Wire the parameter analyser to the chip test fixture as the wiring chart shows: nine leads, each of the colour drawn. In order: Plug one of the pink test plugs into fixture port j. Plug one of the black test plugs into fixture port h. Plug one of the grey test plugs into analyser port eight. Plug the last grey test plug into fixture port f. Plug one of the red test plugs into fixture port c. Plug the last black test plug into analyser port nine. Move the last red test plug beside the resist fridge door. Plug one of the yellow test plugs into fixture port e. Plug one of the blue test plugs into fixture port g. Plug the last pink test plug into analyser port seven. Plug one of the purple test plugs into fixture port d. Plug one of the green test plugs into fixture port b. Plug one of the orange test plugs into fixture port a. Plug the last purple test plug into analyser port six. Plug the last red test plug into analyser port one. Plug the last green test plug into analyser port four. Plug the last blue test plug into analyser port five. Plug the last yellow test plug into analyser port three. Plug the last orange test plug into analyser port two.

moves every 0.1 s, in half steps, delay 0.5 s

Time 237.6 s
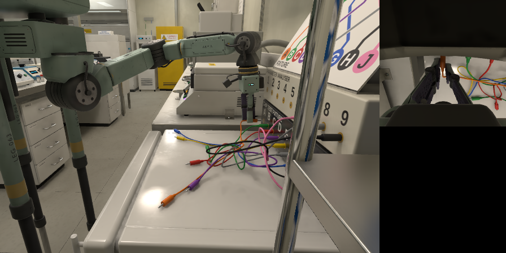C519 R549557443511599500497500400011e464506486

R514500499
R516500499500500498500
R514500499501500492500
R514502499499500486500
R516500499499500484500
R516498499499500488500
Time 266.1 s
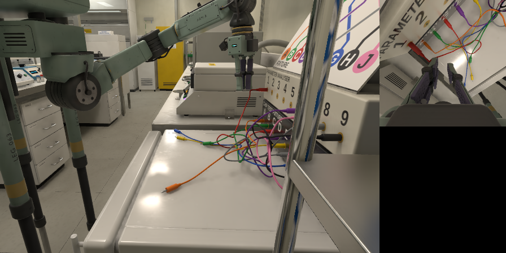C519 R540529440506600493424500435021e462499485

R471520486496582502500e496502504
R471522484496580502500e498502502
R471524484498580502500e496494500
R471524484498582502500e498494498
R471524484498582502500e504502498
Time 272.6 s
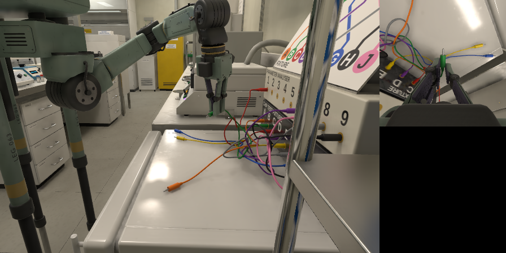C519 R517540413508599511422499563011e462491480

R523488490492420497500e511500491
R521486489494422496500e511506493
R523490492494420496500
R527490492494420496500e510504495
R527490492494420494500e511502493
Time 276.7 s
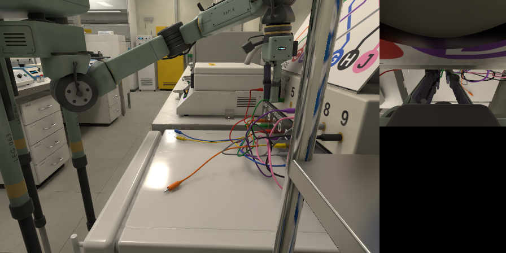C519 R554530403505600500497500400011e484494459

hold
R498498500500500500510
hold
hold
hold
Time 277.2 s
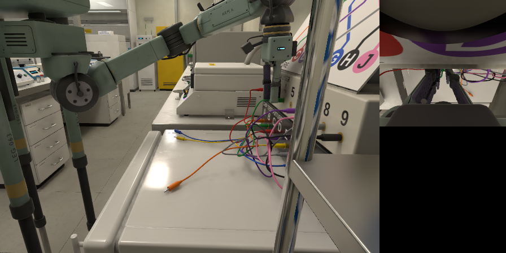C519 R553530403506600500497500400011e484494460

R496500500
R480490503e487490511
R459480507500496500500e474480522
R438480520500476500500e457476539
R428492529500452498500e444476550
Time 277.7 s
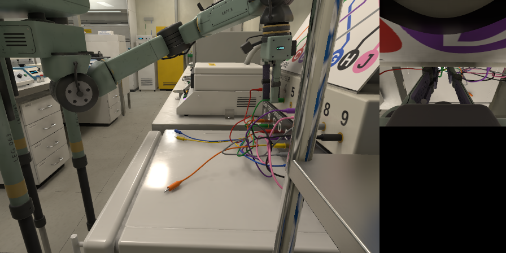C519 R553530403507600500497500400021e484494460

R431506537500434498500e446488550
R439512538500424498500e456504547
R441518540500420498500
R441522542502420498500
R436526548502420498500e455508541
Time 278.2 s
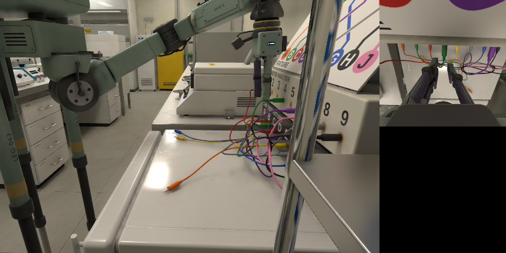C519 R546527405507600501503500400021e479491465

R434528551502420498500e451512543
R434530555504422500500e441498538
R430532557504422500500e432484531
R430536557504424500500e437504536
R432538557504424500500e443522538
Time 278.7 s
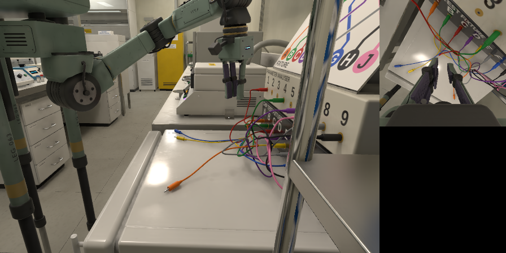C519 R529530415509599507564500423021e465488477

R432540559504424502500
R432540559504424502500e434514531
R432544559504426502500e430514529
R436548559504430502500
R438552558504440504500
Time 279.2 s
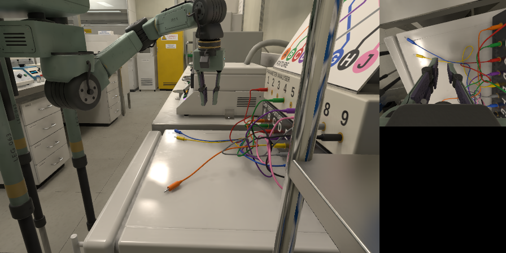C519 R511539429503599514598499482021e449489487

R444552552502454502500e425500511
R459548539502474502500e444496504
R476538522500490502500e466500504
R489522509
R496508504
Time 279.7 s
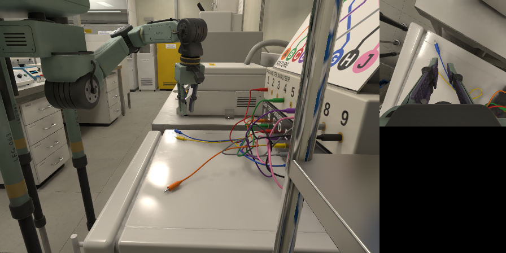C519 R493550444492598516588499548021e431493495

hold
hold
R511506489498504498500
R520514479494508494500
R520518477489512491500
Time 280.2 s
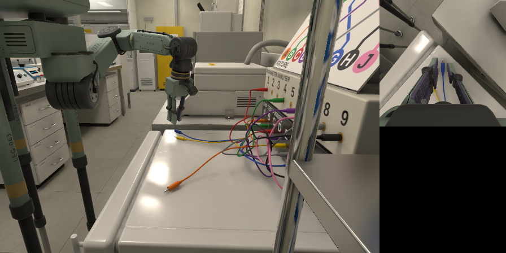C519 R484561453487598514575500566021e419494497

R515520481487514489500
R509524487489514489500
R507530492490510493500
R504528498494506496500
R502522500
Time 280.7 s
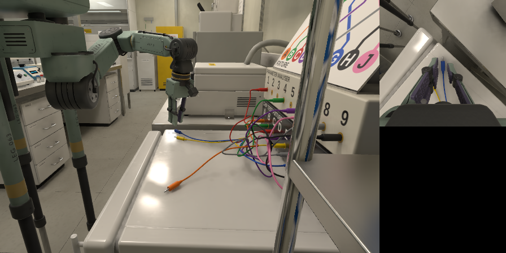C519 R486562451489599513577500564021e420496498

R498516500
R500510498
R500506500
hold
R500502500500500500479
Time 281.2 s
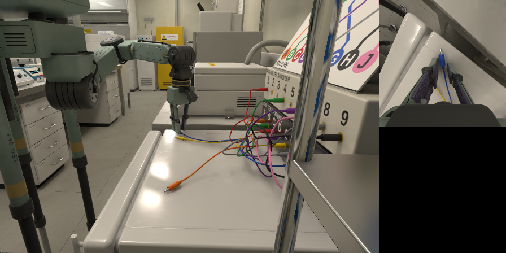C519 R488569448497600504583500556021e419504501

hold
hold
hold
hold
hold
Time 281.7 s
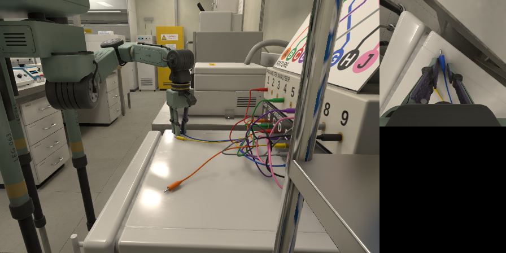C519 R488571448498600504583500556021e419505501

hold
hold
hold
hold
R507482490
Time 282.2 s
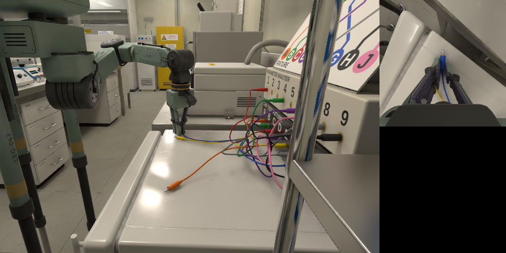C519 R488571448497600504583500556011e419505501

R516462479
R529438464500504500500e545462483
R538426453500512502500e560456478
R544424443500532502500
R549432437500552500500
R549440439500564500500
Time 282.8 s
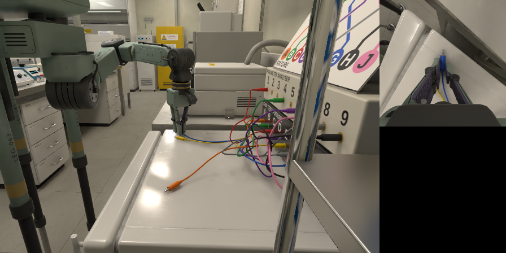C519 R489569447498600504583500556011e419505501

R544452445500570500500
R544458445500574500500e572500473
R544464447500574500500e568502471
R544466445500574498500e569504467
R546468445500574498500e569508465
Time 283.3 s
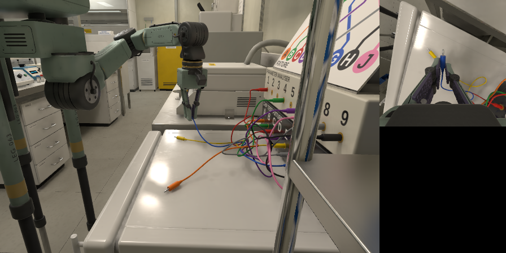C519 R500551433498600505595500532011e436496495

R546472447500574500500e567508463
R548474445500574500500
R548476447500574500500
R548478449500574498500
R548482451500574498500e551512458
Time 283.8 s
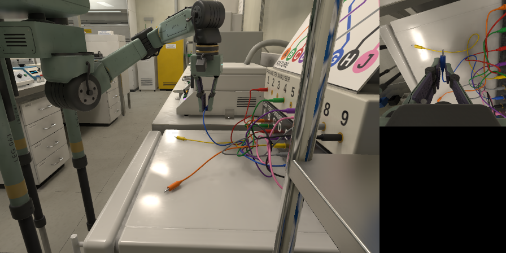C519 R510541421501600505596500473011e455496488

R550484451500574498500e545504455
R556486452500572500500e536482450
R564484448500570500500e538482445
R572488451500552498500e542492441
R573494457498530498500e540502443
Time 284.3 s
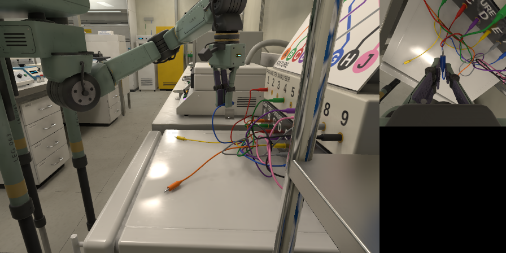C519 R524534405504600503553500415011e472499477

R562500472
R543500487
R524500496
R508500499500500498500
hold
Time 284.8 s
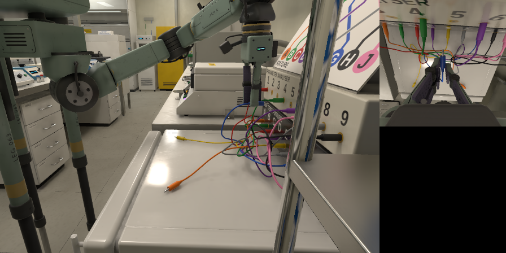C519 R540530393505600500500500400011e484497463

R500500502
hold
R506500500
R512500499
R516500499
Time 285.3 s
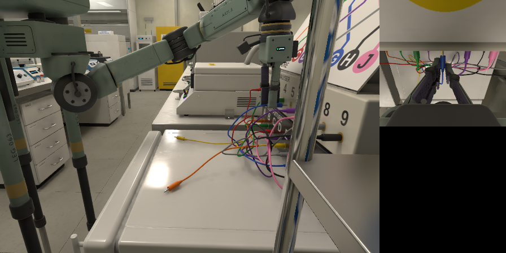C519 R548530390505600500497500400011e489498455

R516500499
R514500499
R516500499
R518500499
R518500499
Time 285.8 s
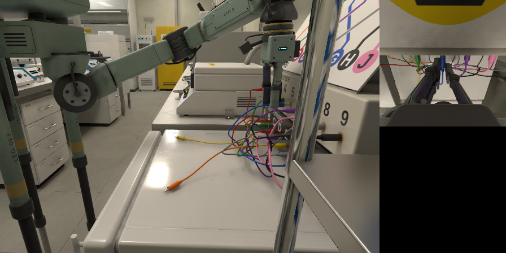C519 R550530390505600500497500400011e489498454

R518500497
R518500497
hold
hold
R504500498
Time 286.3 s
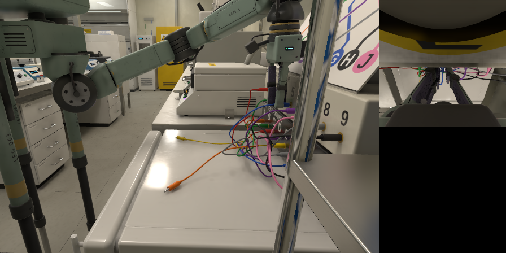C519 R552530390504600500497500400011e491499452

R498500500
R496500500
hold
hold
R496498498500500500510
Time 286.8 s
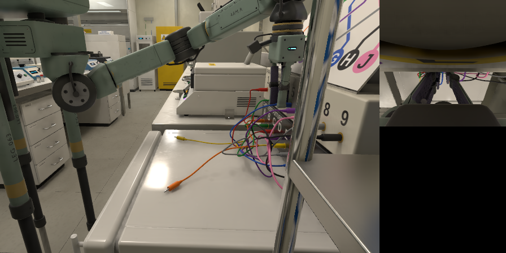C519 R554530390504600500497500400011e491499450

hold
hold
R500500500
R498500502
R482490503e489488511
R462478505500504500500e480482523
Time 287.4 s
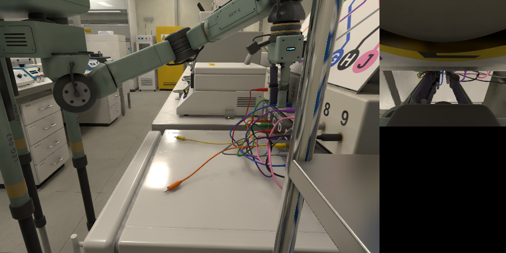C519 R554530390506600500497500400011e491499452

R447480514500526498500
R442492522500550498500
R448504524500568500500
R456506521498576500500e475510544
R463510519498580500500e471504542
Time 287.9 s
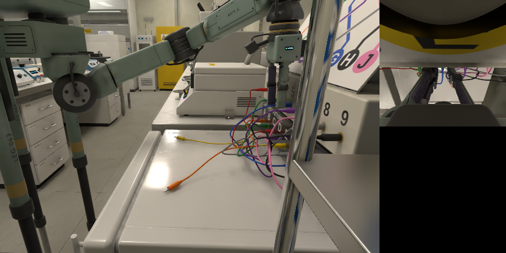C519 R552529390505600500497500400021e490498453

R466508522498580498500e473506538
R464512523498582498500e469504540
R464514523498580500500e471512538
R462516527498580500500e469508536
R460516527496580500500e471516536
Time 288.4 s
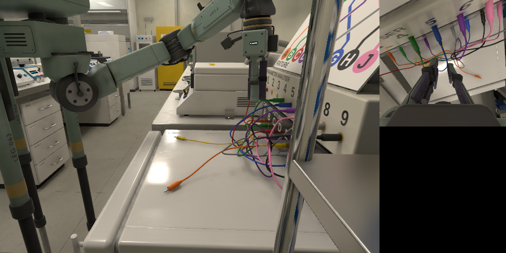C519 R538528395507600497453500411021e484500464

R460516529498580500500e465506536
R458520531498580500500e465506534
R457522533498578502500e462498531
R457522535498578502500e468510530
R457522535498578502500e468510528
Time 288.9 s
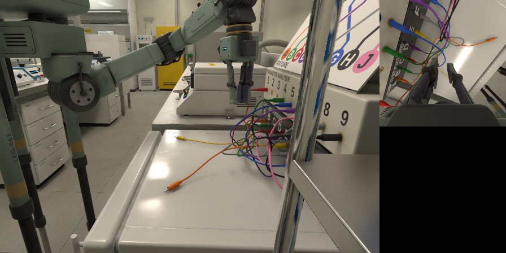C519 R530530400504600491409500458021e476501474

R455524535498582504500e464500525
R455526537498580504500e464498523
R455526537498580504500e462496523
R455526537498578502500e464496519
R455528537500580502500e465494517
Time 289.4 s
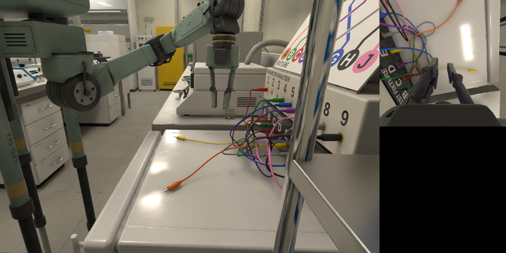C519 R518536409496599488406501534021e467503483

R457528537500580504500e465488513
R459530539500580504500e467498516
R457532541500580504500e463496515
R455536541500576504500e463510519
R453542543502568502500e456514521
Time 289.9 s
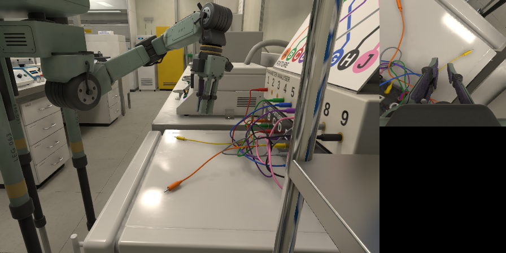C519 R507542417488599492446500584021e457503490

R457548541502556502500e448504520
R468544532502534502500e459502515
R479538518e473510512
R491522507500502500500e487510507
hold
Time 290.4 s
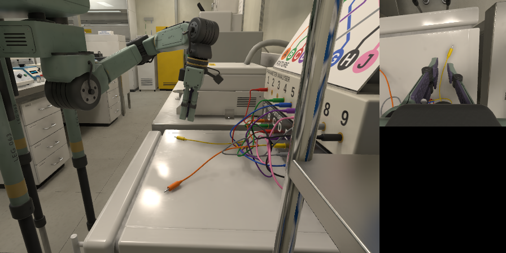C519 R495551428482598503520500598021e447503494

hold
hold
R512506495498502496500
R523514490495504492500
R525520488493506487500
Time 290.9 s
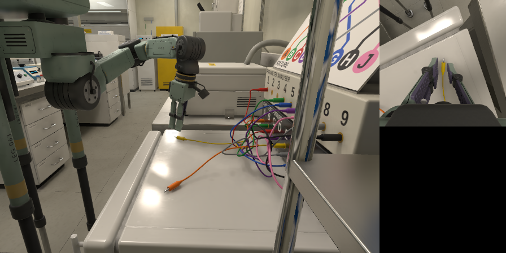C519 R487561435483598509546500589021e438506498

R519522491491506483500
R510526495493506485500
R506530496495504492500e489522507
R504528498e496510504
R502522498
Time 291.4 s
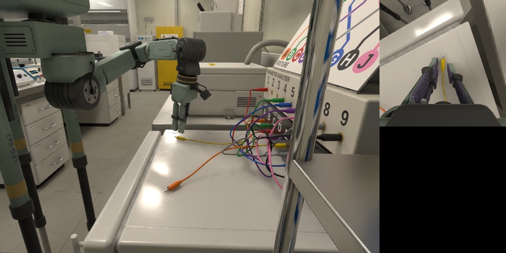C519 R491563434487599507547500588021e439507498

R500514500
R500508500
R500504500
R500504500500500500479
hold
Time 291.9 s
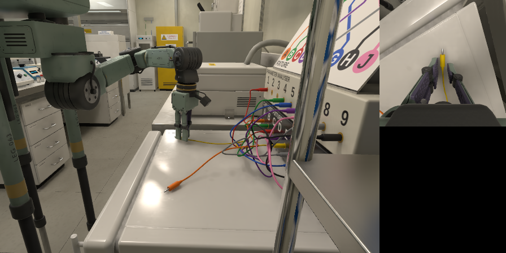C519 R493570433495600503550500586021e437513500

hold
hold
hold
hold
hold
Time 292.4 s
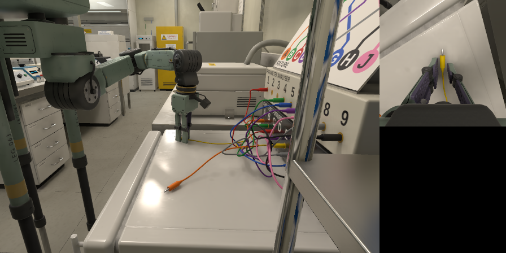C519 R493571433495600502551500586020e437514500

hold
hold
hold
R504478500
R508452499502494500500
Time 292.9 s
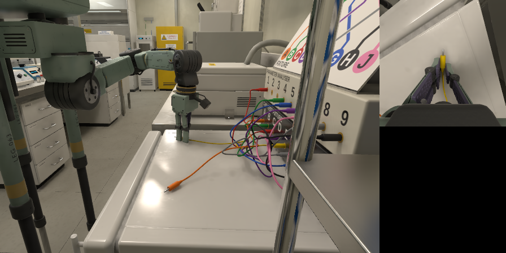C519 R493571433495600502551500586011e437514500

R519434493500474500500e513456487
R525432488500450500500e515444483
R529440488500432500500e516442479
R529456488500422500500e509446481
R527466490500418500500e505450480
R525470490500416500500e509472487
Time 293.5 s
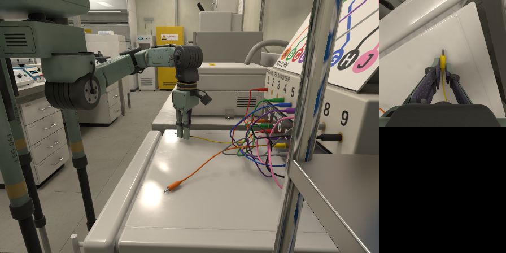C519 R494566433496600503549500587011e438512500

R525472490500418500500e515490491
R527474490500416500500e515488489
R529474490500418500500e517494491
R531474490500416498500e517492491
R531476488500418500500e521500493
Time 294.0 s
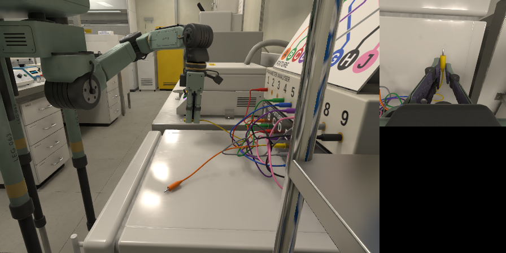C519 R500553430494600500492500600011e441498495

R531478490500418500500e519494489
R531478488500418500500e523500490
R531478488500418500500e521494487
R533480488500418500500e525500488
R535480490500418500500e523494486
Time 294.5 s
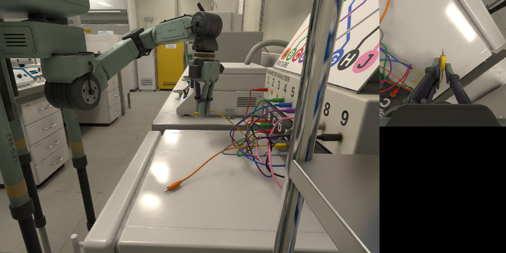C519 R507546427496600496432500573011e445495492

R535482488500418498500e527500486
R535482488500418498500e523494486
R535484488500418500500e529500484
R535484490500418500500e524488480
R535486490500418500500e528496480
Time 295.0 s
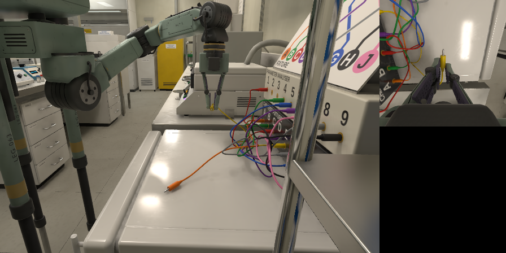C519 R516540424499600494400499500011e451494489

R537484489500418498500e528492478
R543484489500418498500e530492474
R551484488500420498500e538496469
R565486485500434500500
R575488485500456500500
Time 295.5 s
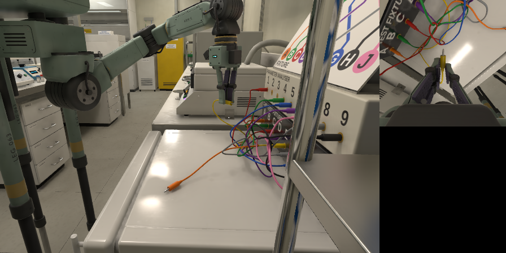C519 R525535421503600496426500433011e458493484

R569492489500476498500
R551496494500492498500
R526500498
hold
hold
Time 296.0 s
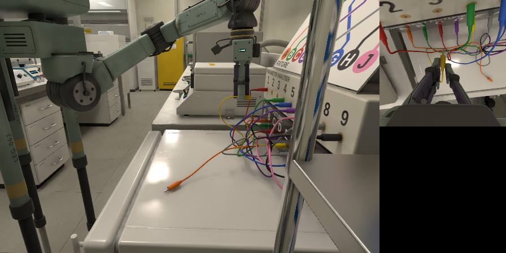C519 R538531418505600499486500401011e468492476

hold
R506500500
R512500499
R516500499
R514500499e505494490
